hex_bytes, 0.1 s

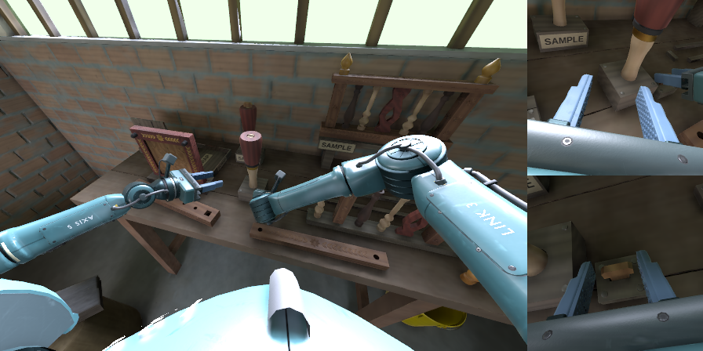R 44 487 430, 21 62 75, 96 0 -26, 48. L -164 400 424, 70 34 63, 67 0 -74, 50. Base. Camera 538, 0 67 74, 100 0 0

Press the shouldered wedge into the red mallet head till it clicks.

80080080080080080090E8008008008008008008B5800800800
